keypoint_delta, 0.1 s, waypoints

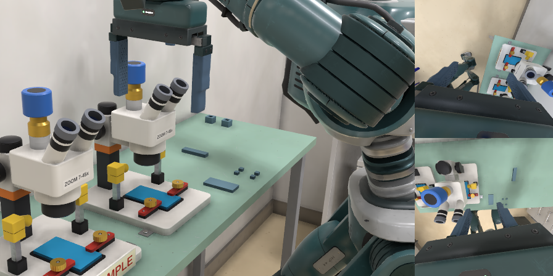R -60 204 1184, 0 100 0, 32 0 95, 57. L -56 189 668, -1 100 1, -87 -1 48, 110. Base. Camera 541, 2 35 94, 100 -4 0

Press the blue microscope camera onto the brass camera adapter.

done
